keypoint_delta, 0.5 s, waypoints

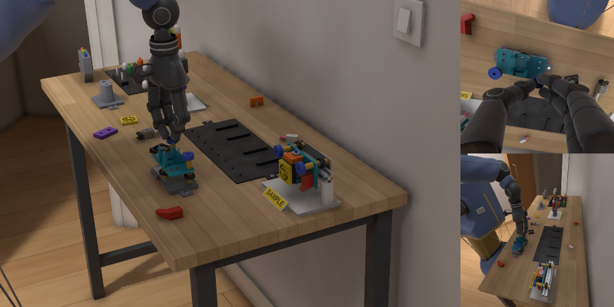R -161 659 1542, 1 100 0, -55 0 84, 2, tips 0 -14 177, 15 8 176, -15 14 178. Base. Camera 759, -2 42 91, 100 5 0

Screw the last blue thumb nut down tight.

R500495498496501495501500508t500500500i500513505m500496499 B500500500
